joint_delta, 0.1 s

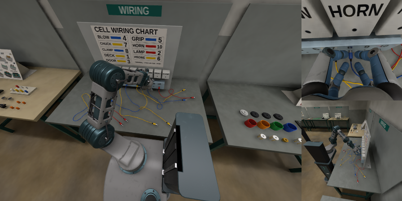R joints 21 96 28 107 -15 9 118, 54 -566 113, -3 -61 -79, -67 59 -44, 30, tips 0 -25 157, 24 0 158, 0 24 158, -24 0 158. Torso joints 590. Base. Head -83 52. Camera -51 88 736, 7 -62 -78, -99 -12 0

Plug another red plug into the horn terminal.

R528511455496504577550497t500503500i498500500m500498500r503500500 B500500500
